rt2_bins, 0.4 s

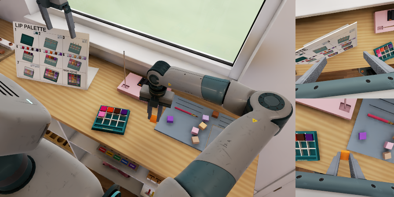R 525 -76 103, 0 -1 -100, 16 -99 1, 28. L 605 458 317, 0 0 -100, 0 -100 0, 128. Base. Camera 42 -243 813, 60 26 -76, 45 -89 6

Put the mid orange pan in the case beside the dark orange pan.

0 111 202 129 128 128 142 254 128 128 128 128 128 128 0 128 128 128
